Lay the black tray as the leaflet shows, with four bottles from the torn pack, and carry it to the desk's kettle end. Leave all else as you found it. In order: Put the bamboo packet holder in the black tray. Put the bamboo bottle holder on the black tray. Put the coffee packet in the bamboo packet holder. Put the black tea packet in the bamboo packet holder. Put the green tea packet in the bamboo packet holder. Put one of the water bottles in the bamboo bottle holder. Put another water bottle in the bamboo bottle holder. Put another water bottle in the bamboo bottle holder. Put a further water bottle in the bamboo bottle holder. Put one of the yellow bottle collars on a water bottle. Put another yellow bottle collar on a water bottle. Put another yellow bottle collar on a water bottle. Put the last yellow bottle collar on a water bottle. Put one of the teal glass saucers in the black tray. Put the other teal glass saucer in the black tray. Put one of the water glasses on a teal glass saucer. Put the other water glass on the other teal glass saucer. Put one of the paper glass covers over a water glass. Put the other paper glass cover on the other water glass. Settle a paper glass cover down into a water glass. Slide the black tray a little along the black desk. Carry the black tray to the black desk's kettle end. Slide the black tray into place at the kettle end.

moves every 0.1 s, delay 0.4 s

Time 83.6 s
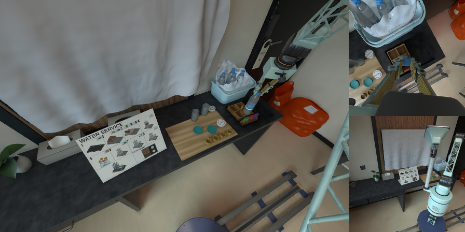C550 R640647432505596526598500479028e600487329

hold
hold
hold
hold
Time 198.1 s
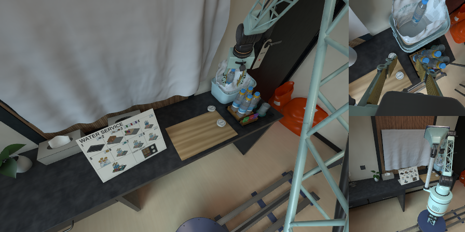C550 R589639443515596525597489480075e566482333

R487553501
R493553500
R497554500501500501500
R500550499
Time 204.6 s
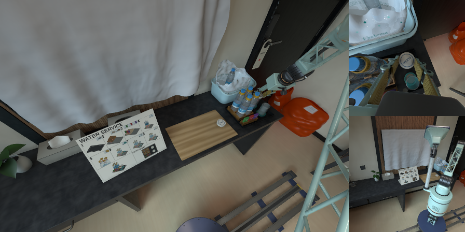C550 R662670453501589546600500499060e620513341

R501507502
R501512502
R500515501
R500513500
R500510499500500500512
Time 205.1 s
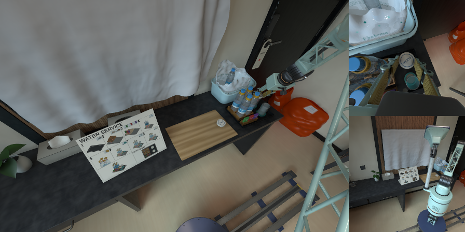C550 R662671454501589546600500499060e620514342

R500504499
hold
hold
hold
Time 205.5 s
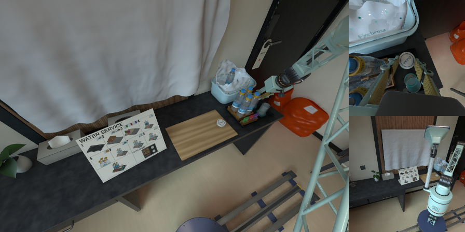C550 R662676454501589546600500499060e621517343

hold
hold
hold
R500494500
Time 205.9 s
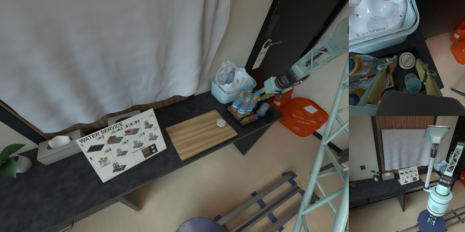C550 R662677454501589546600500499073e622517343

R500486500
R500472500
R499462499
R496453496499500500500
R492450492498501500500
R486451486497501500500
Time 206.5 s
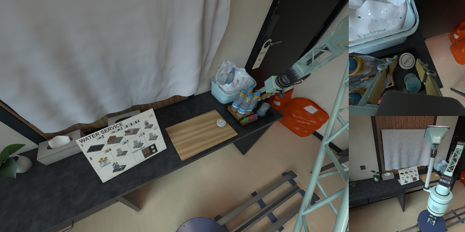C550 R662673454501589546600500498073e620514341

R481455480496501501503
R475462473494501501500
R471468469493501501500
R466476466492501501500
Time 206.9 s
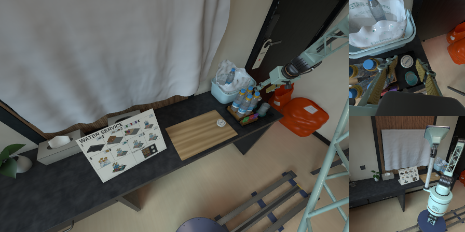C550 R660653452502589545600500498073e614500333

R464481464491501501500
R461489464490501501500
R458496465490501502500
R456505468490501502500
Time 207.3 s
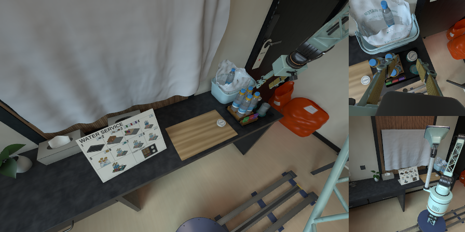C550 R650638440502592540600500496076e605485324

R455512471490501502500
R454520476490502501500
R455526481490502501500
R456532485490501502500
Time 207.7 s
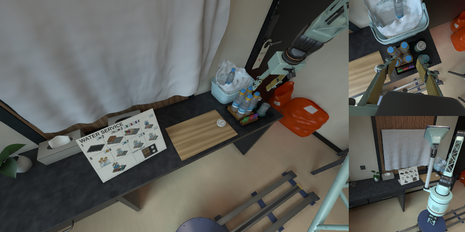C550 R633634425502595530600500494076e594476318

R458535487491501502500
R459537489492501502500
R460537489492501501500
R463539489493501501500
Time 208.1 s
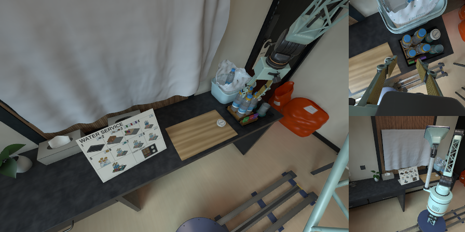C550 R614642416502598518600499491076e585476322

R466541491494501501500
R473545492495501502500
R480548495496501502500
R489548497
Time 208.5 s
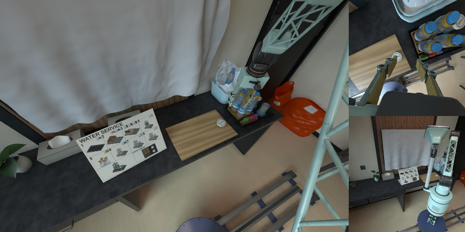C550 R597657411502600507599499489076e578484332

R494543499
R498531499
R500519499
R500508500
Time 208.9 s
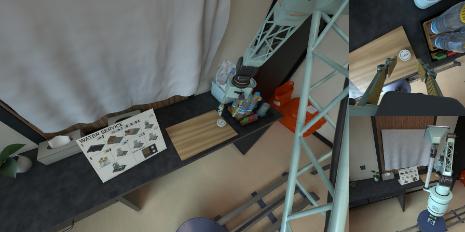C550 R587677408501600500599499487076e575496344

R500503500
hold
hold
hold
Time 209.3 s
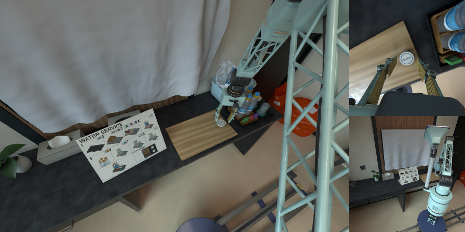C550 R586689408500600500599500487076e576502349

R500507500
R500513500
R499518500
R499515500
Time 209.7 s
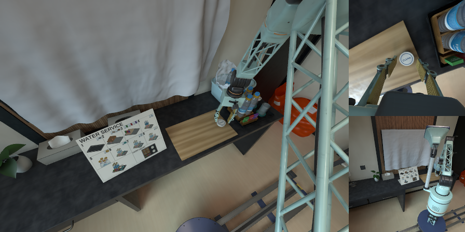C550 R586689408500600500599500487076e576502349

R500509500
R500503500
hold
R500500500500500500485
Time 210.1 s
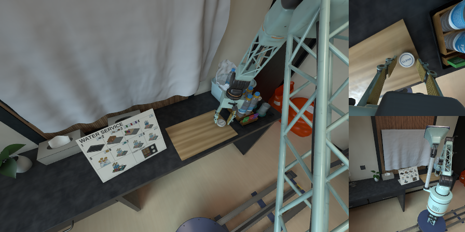C550 R586694408500600500599500487076e576507352

hold
hold
hold
hold
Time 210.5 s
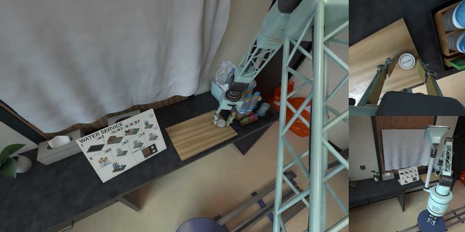C550 R586696408500600500599500487076e576507353

hold
R500494500
R502487500
R511477497
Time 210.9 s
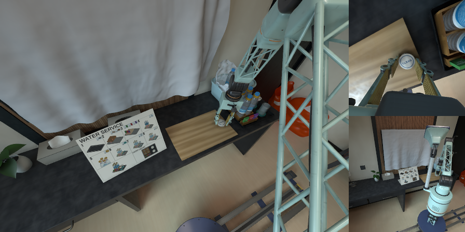C550 R586696408500600500599500487061e576507353

R522471494
R534468491
R541470489499500500500
R545471489
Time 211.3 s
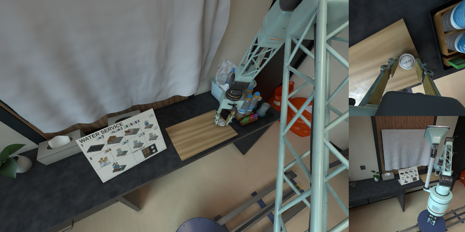C550 R587692408500600500599500488061e577504350

R546471489
R546471489
R546472490
R546472495
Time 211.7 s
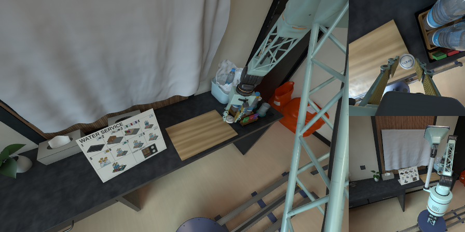C550 R601679404500600501599500488061e587495340

R547473501
R548475508
R548477515
R545482523
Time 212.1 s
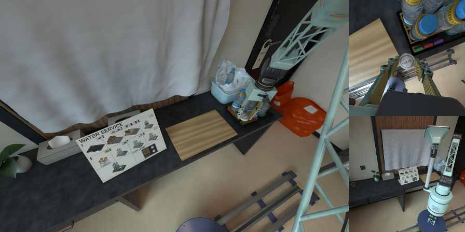C550 R621667400499600501599501488061e597489331

R543485530
R540488535
R538492539
R536495542
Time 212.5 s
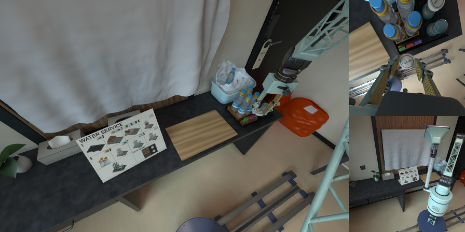C550 R641657404499600500599501488061e606490329

R536500542
R532514538
R527529533
R517541522
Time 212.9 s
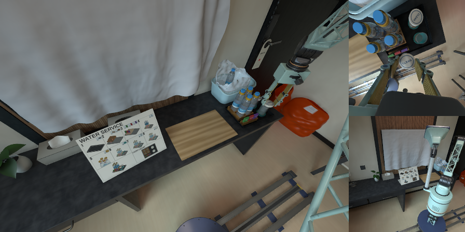C550 R657651418499600499599501488061e614501335

R507542512
R501533505
R499522502
R499511500
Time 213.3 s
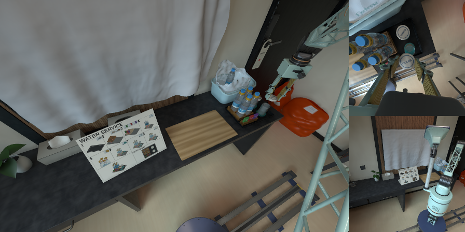C550 R670658433498600498599501488061e622520344

hold
hold
hold
hold
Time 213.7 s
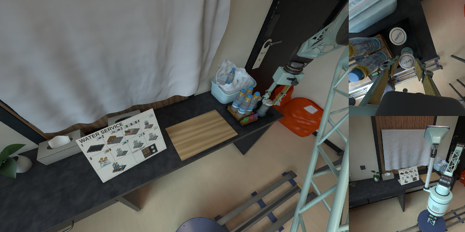C550 R671670435499600499599500488061e623524347

R499504501
R499507501
R500513501
R500515500
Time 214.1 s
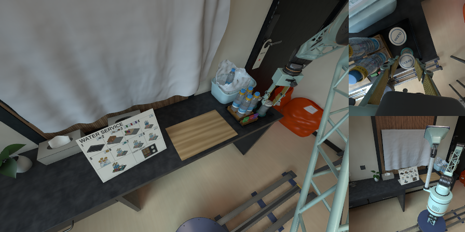C550 R671671435500600500599500488061e623524347

R500513500
R500509500500500500511
hold
R500502500
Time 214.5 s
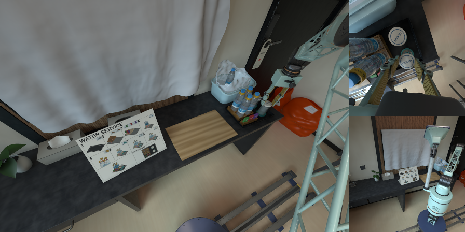C550 R671674435500600500599500488061e623527348

hold
hold
hold
hold
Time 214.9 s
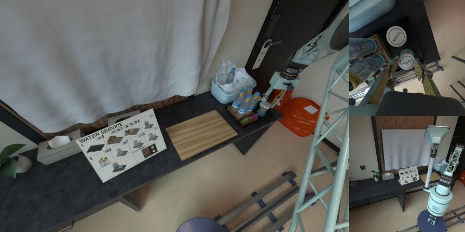C550 R671678435500600500599500488065e623528349

hold
R500495500
R499490502
R497483509499500502500
R495480518498500505503
R494483528498500508500
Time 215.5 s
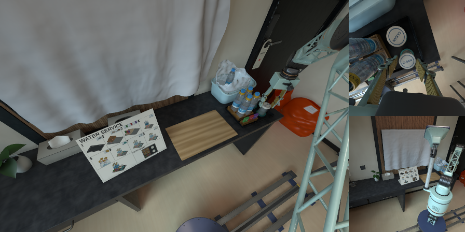C550 R671677435500600500599500488072e623528349

R492489533497500509500
R491494534497500509500
R492496530497500509500
R494497526498500508500
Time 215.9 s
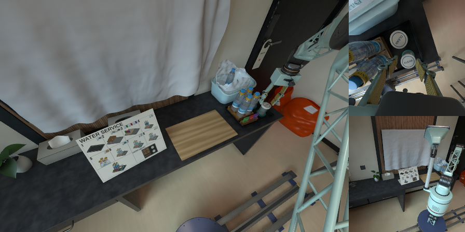C550 R669670440496600498599504488073e624532351

R496503518499500506500
R497508509
R499507504
R500505502
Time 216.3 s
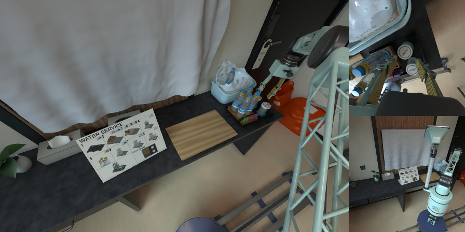C550 R666666453484598493598515487075e626556359

hold
hold
hold
R500503500
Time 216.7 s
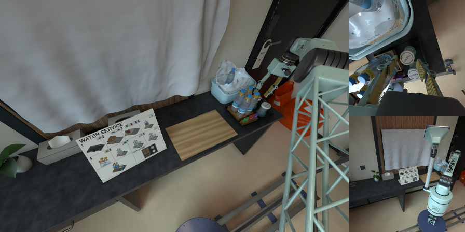C550 R665669457480598492597519487075e627564361

R499507500
R498512500500500501500
R497515500
R498513500
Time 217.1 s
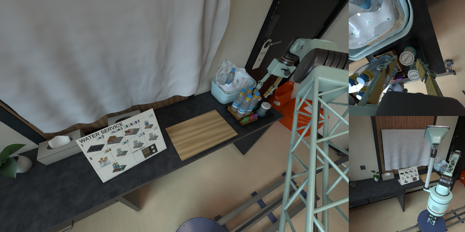C550 R665669457480598493597519487075e627564361

R498509500
R499504501
hold
hold
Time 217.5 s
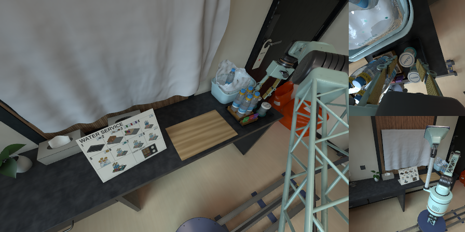C550 R664674457479597492597520487075e627567361

R500500499500500500486
hold
R500500500
hold
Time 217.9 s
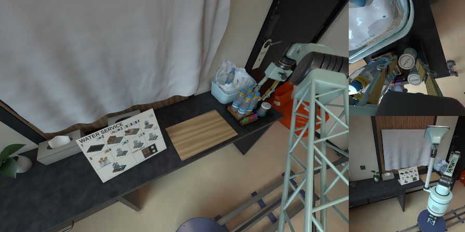C550 R664676457479598493597520487075e627567362

hold
hold
R500499500
R500496500
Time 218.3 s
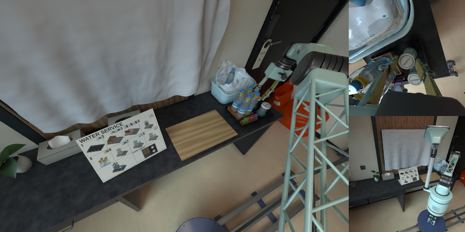C550 R664676457479598493597520487061e627567362

R500492500501500499500
R500493500501500497500
R499496499501500496500
R499499500502500495500
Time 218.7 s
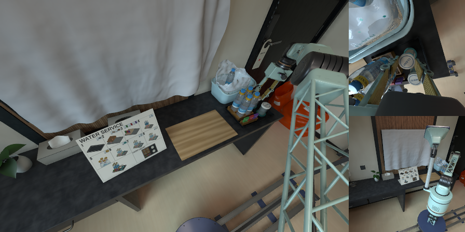C550 R663676457479598492597520487061e627567362

R498499500502500495500
R498497500502500494500
R499499500502500494500
R499497500502500495500
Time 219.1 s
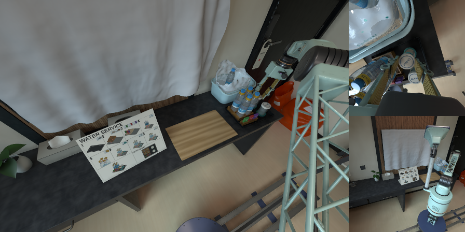C550 R663674457483598494598516487061e625558360

R499498499502500495500
R499499499501500495500
R499498499501500495500
R499499501501500495500
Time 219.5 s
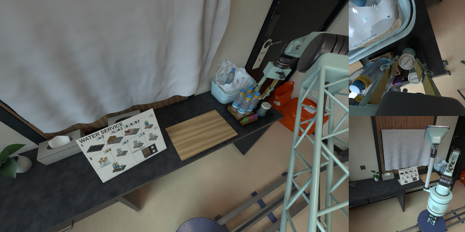C550 R663673457490599497599509488061e621549360

R499499500501500496500
hold
R500500500501500499500
hold
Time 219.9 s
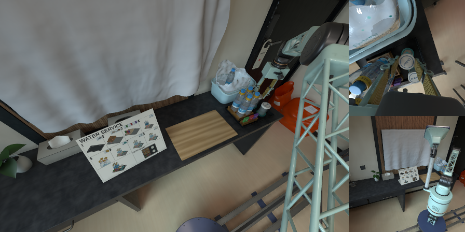C550 R662673456497600499599503488061e618543359

hold
hold
R500502500
R500504499
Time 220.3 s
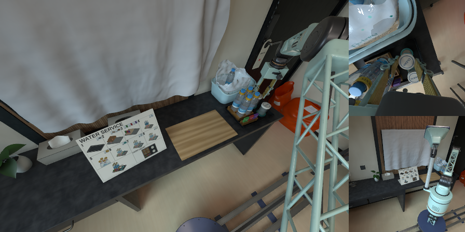C550 R662673456500600500599500488061e617540358

R500508499
R500509500
R500509500
R500507500500500500511
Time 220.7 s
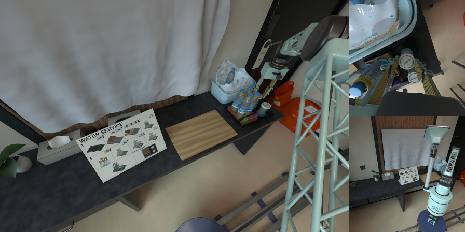C550 R662673456500600500599500488061e617541358

hold
hold
hold
hold
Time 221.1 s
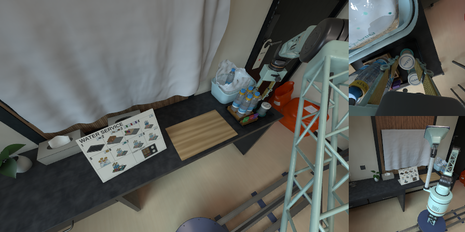C550 R662677456500600500599500488061e617542359

hold
R500494500
R500488498500501500460
R500483492500506500460
R501484485500511500460
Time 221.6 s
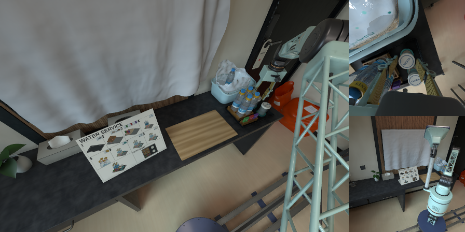C550 R662677456500600500599500488072e617543359

R501489479499515500462
R502494475499517500500
R501498474499518501500
R502497474500519501500
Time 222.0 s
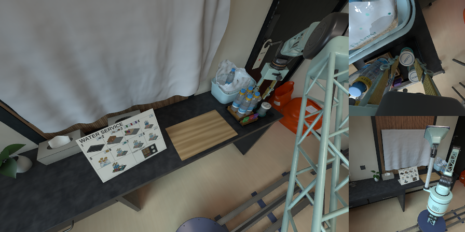C550 R662671453500600501598500480047e617536356

R502497474499519500500
R502497474499519500500
R501497475499518500500
R502497474499518501500
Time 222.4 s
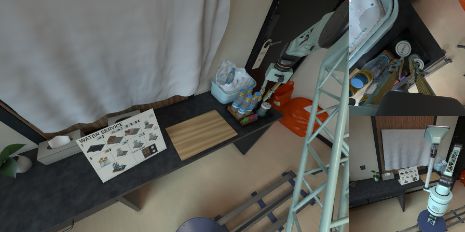C550 R663670443500600501589500455024e617526350

R501497474499518501500
R502498474499519501500
R501500474498519500500
R502505475498518500500
